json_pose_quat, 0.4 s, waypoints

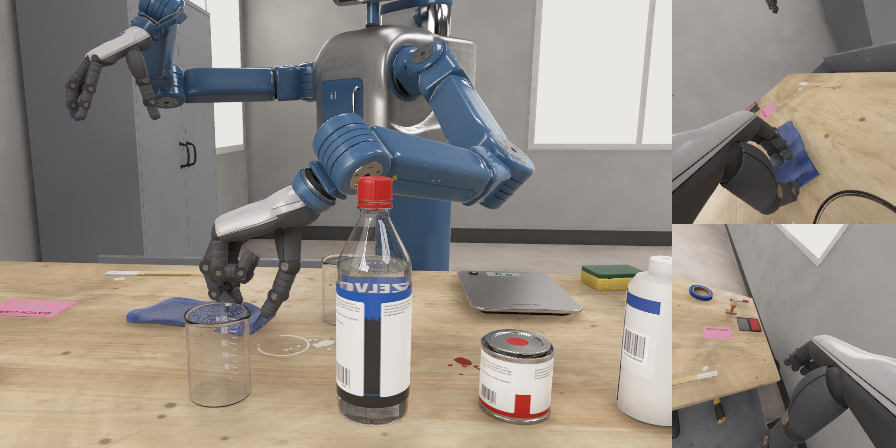R 777 -63 1225, 0 0 -100, 100 0 0, 136, tips 21 -15 175, 30 148 177, 6 149 178, -18 150 173, -40 147 146. L 798 529 938, 9 -14 -99, -54 83 -16, 38, tips 21 -37 177, 33 -96 178, 9 -96 178, -14 -57 93, -30 -55 85. Camera 1197 1218 1199, -62 -76 -18, -77 63 0
{"right": {"position": [0.777, -0.063, 1.225], "rotation": [0.000, 0.707, 0.707, -0.001], "gripper": 0.136, "thumb": [0.021, -0.015, 0.175], "index": [0.030, 0.148, 0.177], "middle": [0.006, 0.149, 0.178], "ring": [-0.018, 0.150, 0.173], "little": [-0.040, 0.147, 0.146]}, "left": {"position": [0.798, 0.529, 0.938], "rotation": [0.023, -0.284, 0.955, -0.078], "gripper": 0.038, "thumb": [0.021, -0.037, 0.177], "index": [0.033, -0.096, 0.178], "middle": [0.009, -0.096, 0.178], "ring": [-0.014, -0.057, 0.093], "little": [-0.030, -0.055, 0.085]}}

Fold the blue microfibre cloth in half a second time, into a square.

{"left": {"position": [0.798, 0.529, 0.924], "rotation": [0.023, -0.284, 0.955, -0.077], "gripper": 0.037, "middle": [0.009, -0.097, 0.178]}}
